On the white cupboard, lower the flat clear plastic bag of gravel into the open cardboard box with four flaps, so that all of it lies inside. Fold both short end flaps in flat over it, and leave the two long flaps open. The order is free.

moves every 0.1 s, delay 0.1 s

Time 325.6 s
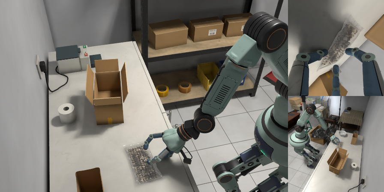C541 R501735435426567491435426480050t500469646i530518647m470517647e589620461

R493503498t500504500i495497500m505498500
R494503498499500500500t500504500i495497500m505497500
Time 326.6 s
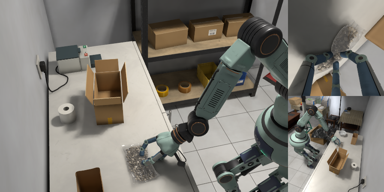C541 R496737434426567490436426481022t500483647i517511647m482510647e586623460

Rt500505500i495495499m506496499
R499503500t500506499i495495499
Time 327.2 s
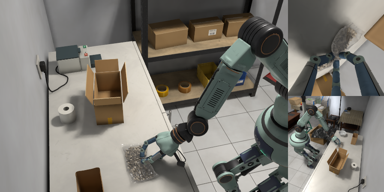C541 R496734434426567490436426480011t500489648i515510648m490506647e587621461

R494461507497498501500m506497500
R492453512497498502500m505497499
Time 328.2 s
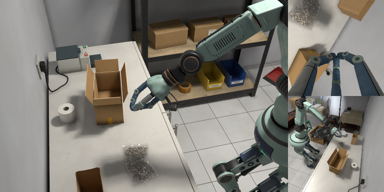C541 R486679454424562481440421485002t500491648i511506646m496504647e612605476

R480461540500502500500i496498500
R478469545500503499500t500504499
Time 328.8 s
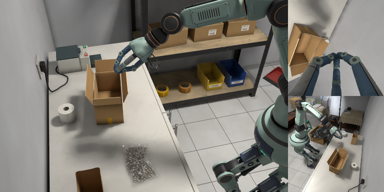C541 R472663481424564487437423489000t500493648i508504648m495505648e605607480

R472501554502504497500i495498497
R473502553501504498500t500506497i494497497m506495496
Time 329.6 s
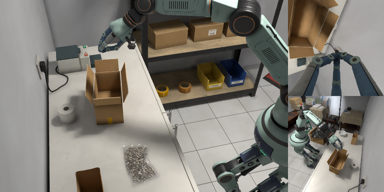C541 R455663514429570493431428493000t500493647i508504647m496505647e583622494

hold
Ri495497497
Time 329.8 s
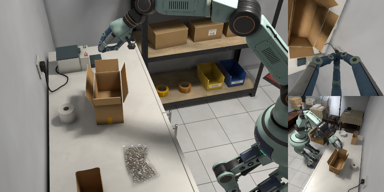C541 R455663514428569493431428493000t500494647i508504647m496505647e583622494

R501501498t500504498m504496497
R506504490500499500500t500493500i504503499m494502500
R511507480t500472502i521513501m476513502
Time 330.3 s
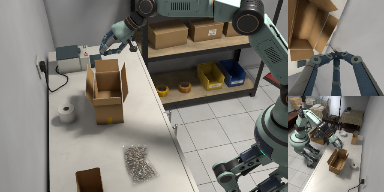C541 R457665509428569492431428493012t500485648i512507647m490507648e586620491

R518512468500498499500t500480498
R519512467500497499500i509505499m489506499
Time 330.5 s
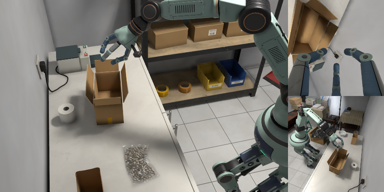C541 R462668501429570491431428491069t500456648i537521648m465521648e592615487

R519512466500497499500t500498499
R519513466500498499500m498500500
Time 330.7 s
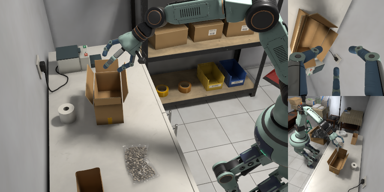C541 R465670496429570490431429490079t500451647i541523647m460525647e593614485

R518513467500498500500t500501500m499499500
R518513467500497500500
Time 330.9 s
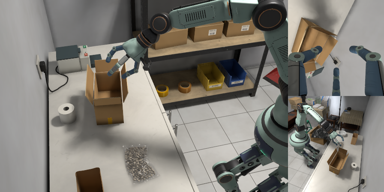C541 R469673488430570489431429489081t500451646i542524647m459525647e597611483

R518514467500497500500
R518515467500497500500i499500500
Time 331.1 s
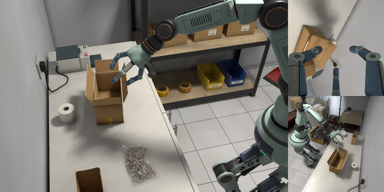C541 R473676481429570488431428488081t500452647i542524647m458524647e601609481

R518516467500497500500
R518517468499497500500
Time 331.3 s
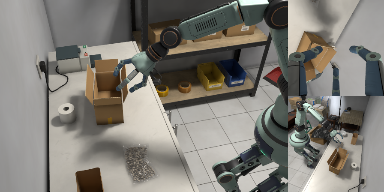C541 R477679474430570487432428486081t500452647i542524647m458524647e603608479

R518519469
R517520470500498500500
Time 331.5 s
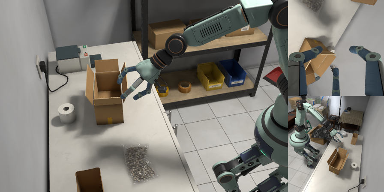C541 R482684465430569485432428485080t500452647i542524647m458524647e607607477

R516522470500497500500
R516524471499497499500
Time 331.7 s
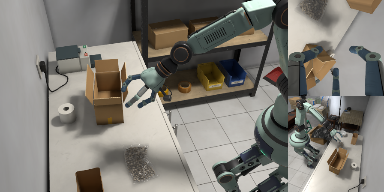C541 R486688459430569484433428484080t500452647i542524647m458524647e607606476

R515525473
R514526473500498499500
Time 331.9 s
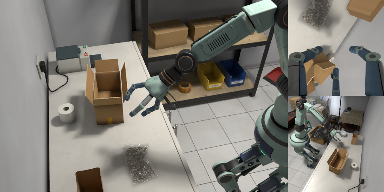C541 R489692454430569482433428483080t500452647i541524647m458524647e607607475

R513527474
R513529476500498499500
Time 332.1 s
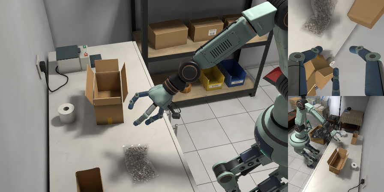C541 R493700447431570481432428482080t500452647i541524647m458524647e606607473

R513530477500498498500
R512528478
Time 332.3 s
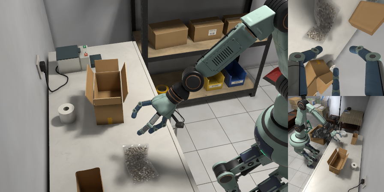C541 R496706442432571481432429481080t500452647i541524647m458524647e603609472

R511525480501499500500
R510521483
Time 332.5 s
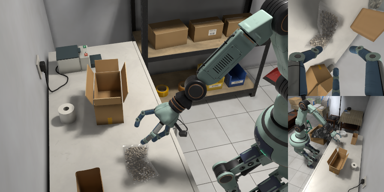C541 R498712438432571481432430481080t500452647i541524647m458524647e601610470

R505512490
R501504496
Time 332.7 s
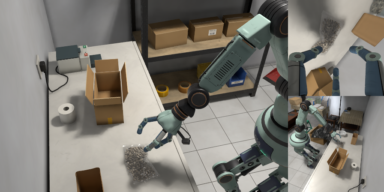C541 R500716435432571481432430480080t500452647i541524647m458524647e600611469

hold
hold
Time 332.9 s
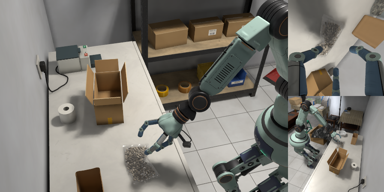C541 R500717434432571481432430480080t500452647i541524647m458524647e600611468

R502512503501501501500t500505500i496497500m504498500
R503524506502502501500
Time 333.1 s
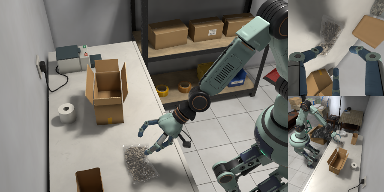C541 R500717434432571481432429480080t500452647i541524647m458524647e600611468

R503528505501502502500t500505500i496497500m504498500
R502528504500501503500t500505500i495498500m505497500
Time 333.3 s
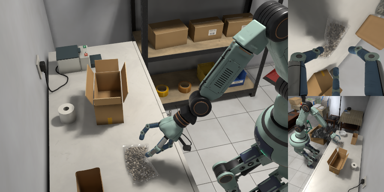C541 R501725436431570484433429480072t500457647i538522647m461522647e595614466

R500525502t500505500i495498500
R498522500499499502500t500505500i495498500m505497500
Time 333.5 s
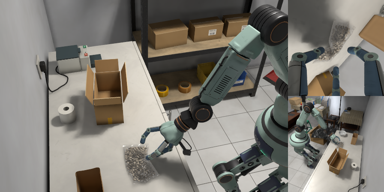C541 R501730436429569483434427481066t500460647i535521647m464521647e592617465

R496514499498498502500t500506500i495497500m505497500
R495507499498498501500t500505500i495497500m505497500
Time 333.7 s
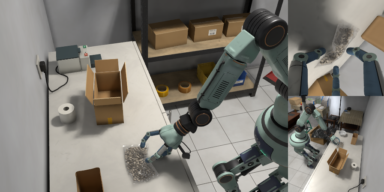C541 R500734436429568481435426481059t500465646i533519647m466519647e589619465

R494504499498498501500t500504500i495497499m505497499
R493503498t500504501i495497500m505497500
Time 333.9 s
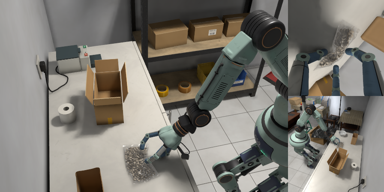C541 R499734436428567480436426481052t500468646i530517647m469518647e588620465

R493503498t500504501i495497500m505497500
R493503498t500504500m504498500
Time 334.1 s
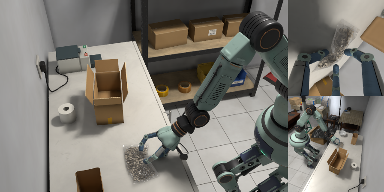C541 R498735435428567479436425481047t500471646i528516647m471517647e587620465

R493503498t500505500i495497500m505497500
R493503498499500500500t500505500i495497500m505497500
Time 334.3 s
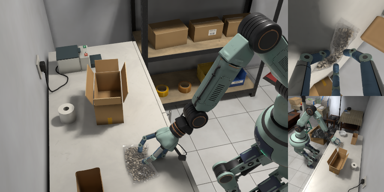C541 R496736435428567479436426481040t500475646i525515647m474515647e586622464

R494502498i495497500m505497500
R496502499500500500500t500504501i495497500m505497500
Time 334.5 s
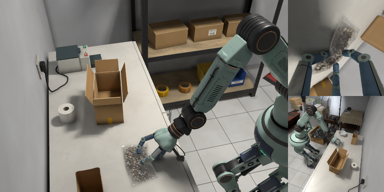C541 R495736435429567479436425481033t500478646i522513647m477513647e585622464

R497502499t500504501i495497500m505497500
R496503499t500504500i495497500m505497500
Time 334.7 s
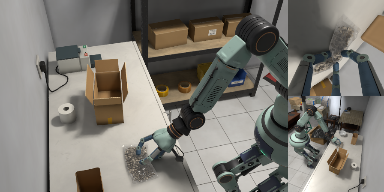C541 R494737434429567479436426481027t500481647i519511647m480512647e584623464

R497503499t500505500i495497500m505497500
R498503500t500505500i495497500m505497500
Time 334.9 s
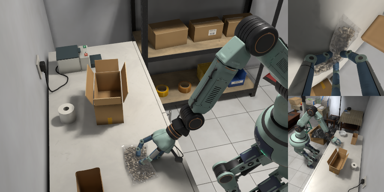C541 R493737434429567479436425481023t500483647i517510647m482510647e584623464

R499503500t500505500i495497500m505497500
Rt500505500i495497500m505497500
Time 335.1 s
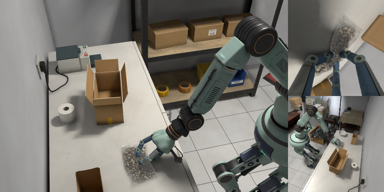C541 R493738434428567479436425481016t500486647i514509647m485509647e583624463

Rt500506499i494496499m505496499
R499500499t500506499i493496498m505496499
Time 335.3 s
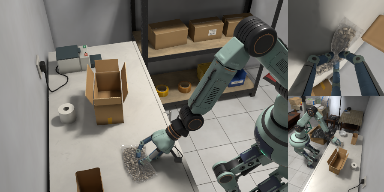C541 R493738434428567479436425481014t500487647i514508648m487509648e583624463

R499498499t500507499i492495498m506495499
R499497499
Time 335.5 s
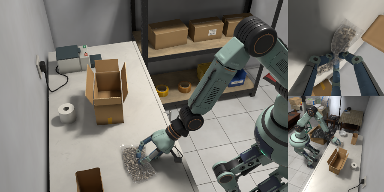C541 R493737434429567479436425481008t500491647i510507648m488507648e583624463

R498496500t500506500i494496499m506496499
R498494500t500507499i493495498m507496498
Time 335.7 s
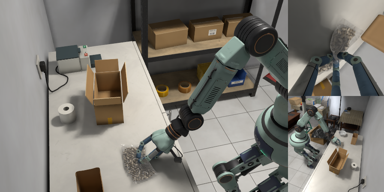C541 R493736434429567479436425481006t500491648i509507648m489506648e584623464

R497489499t500502498i497497498m508496498
R497484499t500504498i496496498m504497498
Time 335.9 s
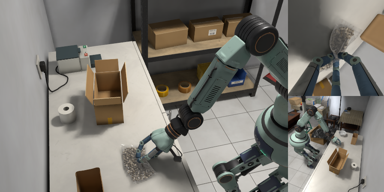C541 R492734434429567479436426481005t500492649i509507649m490506649e585622464

R496481499t500511494i488492493m511493493
R496479499t500518492i481488488m518490488
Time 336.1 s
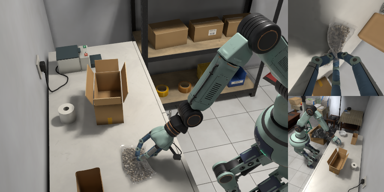C541 R492731434429567479436426481005t500491648i509506649m491505649e586621464

R495475500t500522488i476485483m523487484
R496472502
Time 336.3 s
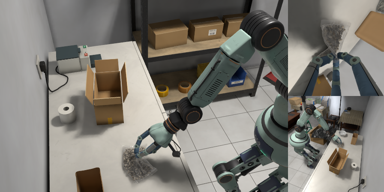C541 R490725433429567479436426481003t500492649i509506649m491506648e589618466

R496468504
R495464506
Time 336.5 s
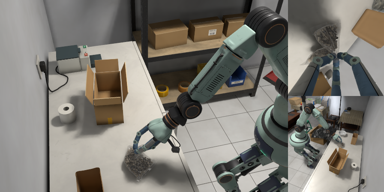C541 R490719434429567479436426481003t500492649i508506649m491506648e593616467

R495463507
R496464507500500501500
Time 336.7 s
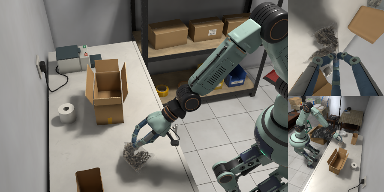C541 R488711436429567479436426481003t500492648i508506649m491506648e596613469

R497467506
R497473505500500500500
